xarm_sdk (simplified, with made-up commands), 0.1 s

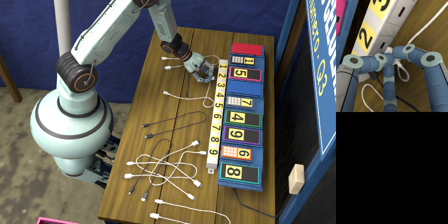R 512 136 29, 67 -23 -71, -67 23 -70, 5, tips 0 -5 141, 13 1 144, -13 1 145. Base. Camera 164 -978 1232, 8 61 -78, 99 -15 -1
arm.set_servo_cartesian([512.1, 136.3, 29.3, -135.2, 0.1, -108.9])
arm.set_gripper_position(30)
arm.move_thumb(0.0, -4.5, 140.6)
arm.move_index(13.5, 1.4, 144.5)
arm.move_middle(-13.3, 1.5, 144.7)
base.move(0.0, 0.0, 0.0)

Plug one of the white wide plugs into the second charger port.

arm.set_servo_cartesian([516.1, 135.7, 28.3, -135.2, 0.1, -108.9])
arm.set_gripper_position(0)
arm.move_thumb(0.0, -2.6, 140.0)
arm.move_index(-5.0, -2.1, 134.9)
arm.move_middle(4.8, -1.7, 135.6)
base.move(-0.1, 0.0, 0.0)
